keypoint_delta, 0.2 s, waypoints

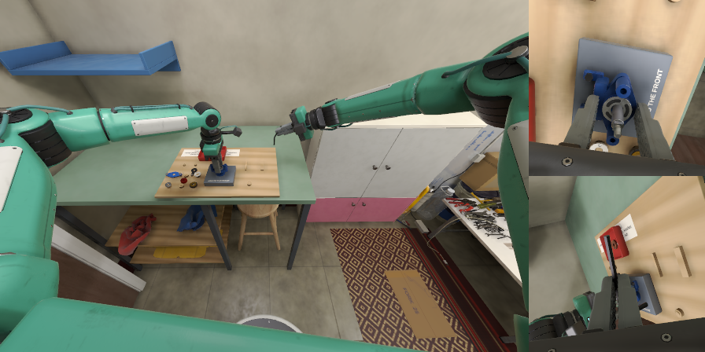R 59 358 620, -81 50 30, 47 87 -16, 4. L -182 459 530, 0 100 0, 1 0 -100, 38. Camera 536, 0 70 72, 100 0 0

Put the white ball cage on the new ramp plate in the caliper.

R500500500502504499498496501 L500460500500501499500501499
